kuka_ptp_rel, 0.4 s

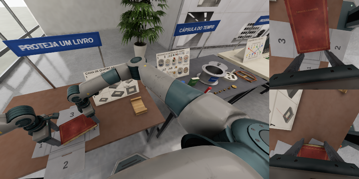R joints 82 -2 -102 91 -98 82 -9, 501 130 84, 1 -5 -100, -97 -25 0, 89. L joints 77 66 -99 127 -107 80 -12, 443 352 85, -2 4 -100, -97 -24 1, 91. Torso joints 764. Base. Camera 130 -25 688, 63 -24 -74, -36 -93 0

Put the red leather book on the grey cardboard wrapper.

R: PTP_REL {A1 -1.69, A2 -8.43, A3 0.84, A4 -7.26, A5 0.32, A6 1.31, A7 12.09}
R: GRIP(89.0)
L: PTP_REL {A1 0.65, A2 5.70, A3 0.03, A4 -6.54, A5 2.76, A6 -2.32, A7 -23.42}
L: GRIP(89.9)
